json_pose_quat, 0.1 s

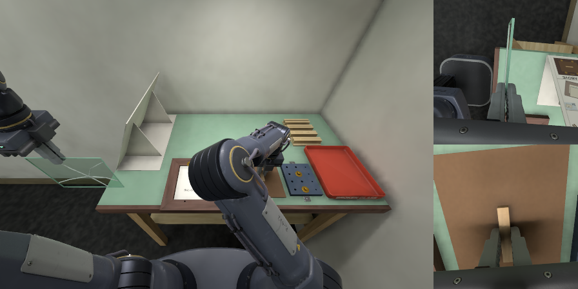R 438 -191 879, 0 0 -100, 0 -100 0, 14. L 328 435 1111, 0 0 -100, 100 0 0, 2. Base. Head 0 46. Camera 53 1 1451, 70 0 -72, 0 -100 0
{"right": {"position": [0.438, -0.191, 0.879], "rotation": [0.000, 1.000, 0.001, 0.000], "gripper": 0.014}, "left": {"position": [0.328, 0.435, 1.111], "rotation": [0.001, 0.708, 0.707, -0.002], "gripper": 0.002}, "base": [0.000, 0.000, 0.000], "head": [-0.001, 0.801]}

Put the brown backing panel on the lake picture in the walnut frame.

{"right": {"position": [0.437, -0.191, 0.884], "gripper": 0.000}, "left": {"position": [0.328, 0.435, 1.112], "gripper": 0.000}, "head": [0.002, 0.800]}
